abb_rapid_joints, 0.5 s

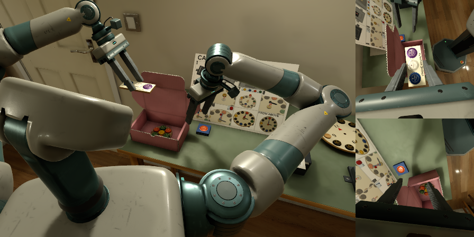R joints 95 60 -65 133 102 -96 39, 468 -253 141, 23 18 -96, -58 82 2, 76. L joints 116 22 -89 88 -47 81 -45, 542 -35 259, -19 -43 -89, -91 41 -1, 50. Torso joints 568. Base. Camera -126 -145 644, 76 -4 -65, -9 -100 -4
T_ROB_R: MoveAbsJ [95.0,60.4,-65.2,132.9,102.0,-95.7,39.4], vmax, fine, tool0;
T_ROB_R: g_MoveTo 76.4;
T_ROB_L: MoveAbsJ [115.5,22.2,-88.7,88.2,-47.2,81.3,-45.5], vmax, fine, tool0;
T_ROB_L: g_MoveTo 50.4;
Set_torso [568.5];
Set_base [0.0,0.0,0.0];

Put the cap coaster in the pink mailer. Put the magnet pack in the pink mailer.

T_ROB_R: MoveAbsJ [81.3,66.4,-66.0,122.4,98.6,-87.2,-9.4], vmax, fine, tool0;
T_ROB_R: g_MoveTo 73.4;
T_ROB_L: MoveAbsJ [108.0,20.4,-95.1,101.4,-56.3,65.2,-38.8], vmax, fine, tool0;
T_ROB_L: g_MoveTo 45.7;
